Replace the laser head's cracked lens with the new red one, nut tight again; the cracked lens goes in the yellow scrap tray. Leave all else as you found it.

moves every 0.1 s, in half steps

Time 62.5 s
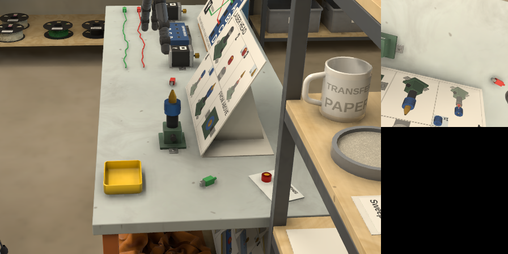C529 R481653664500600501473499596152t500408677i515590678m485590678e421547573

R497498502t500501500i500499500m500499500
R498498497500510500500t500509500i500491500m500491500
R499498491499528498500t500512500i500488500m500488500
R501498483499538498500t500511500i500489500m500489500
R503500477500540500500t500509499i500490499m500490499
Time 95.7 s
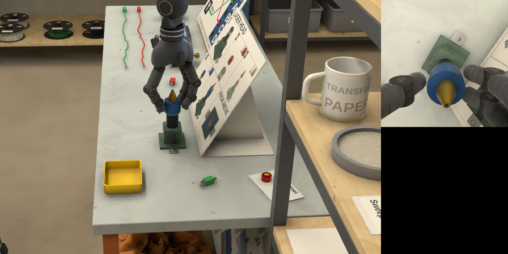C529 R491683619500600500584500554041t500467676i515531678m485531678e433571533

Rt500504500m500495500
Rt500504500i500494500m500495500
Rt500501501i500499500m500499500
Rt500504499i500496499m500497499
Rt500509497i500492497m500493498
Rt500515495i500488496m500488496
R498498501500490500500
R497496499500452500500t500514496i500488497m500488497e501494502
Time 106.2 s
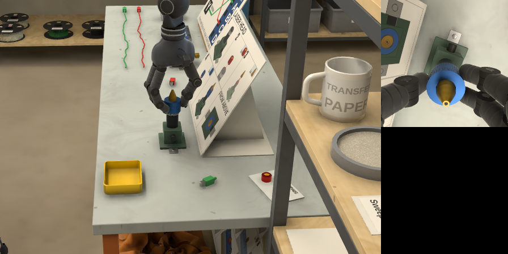C529 R492683619500600500411500455033t500471676i515527678m485527678e434560537

R496492505500406500500e501488506
R495492503500406500500e500490504
R495492503500408500500e500488504
R495492503500406500500e500488504
R495492503500406500500e500488504
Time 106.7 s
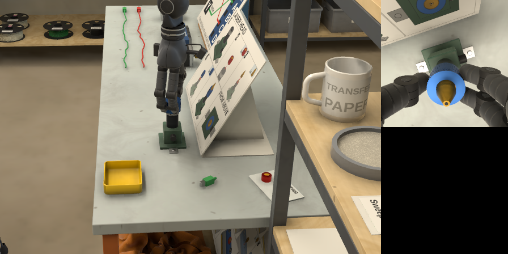C529 R492683620500600500481500402033t500471676i515527678m485527678e434556538

R495492503500406500500e500488504
R494492501500408500500e501484509
R494492501500406500500
R494496501498406501500
R496498500500414500500
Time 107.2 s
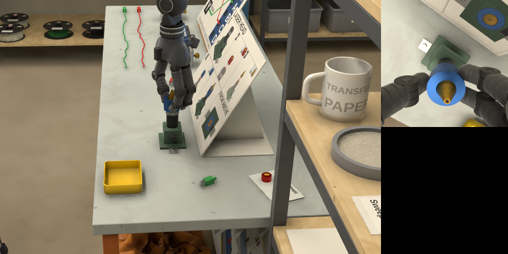C529 R491682620500600500565500424033t500471676i515527678m485527678e434551540

R497498499500448500500
R497498499500482500500
R497496502
hold
hold
hold
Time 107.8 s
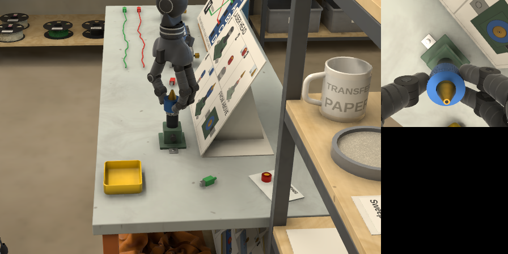C529 R491682620500600500576500435033t500471676i515527678m485527678e434550540

R497484502e499492503
R497468502i500488497m500488497
R498450501
R496440500
R491440501500502500500
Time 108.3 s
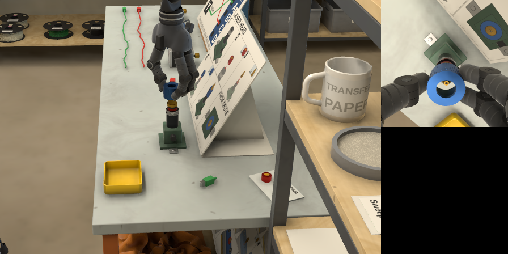C529 R491671620501600500576500435033t500471676i515527678m485527678e431546539

R484450500498506501500
R465480500498506501500
R445510503500506500500e489508481
R429542503500508500500e492522479
R424562502500508500500e496536479
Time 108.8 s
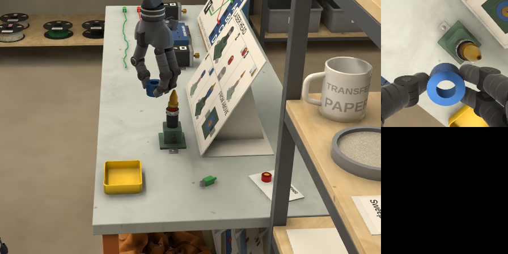C529 R478674620501600500571499430033t500471676i515527678m485527678e428545534

R426582501501506502500e502548480
R434584503501506502500e507548489
R444588501500506500500e510552494
R454590502500508500500e512556497
R469576503501508502500e509568492
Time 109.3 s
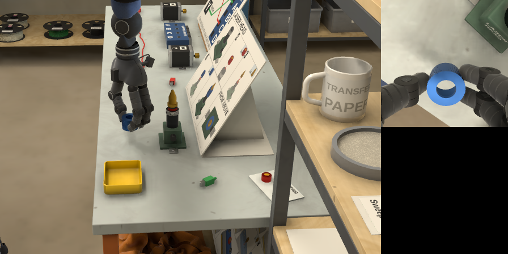C529 R463699620500600499566500425033t500471676i515527678m485527678e431558533

R485558502502506499500e502578485
R493540500e496564479
R496524500e497542488
R498508501e498520497
R497502502500500500500
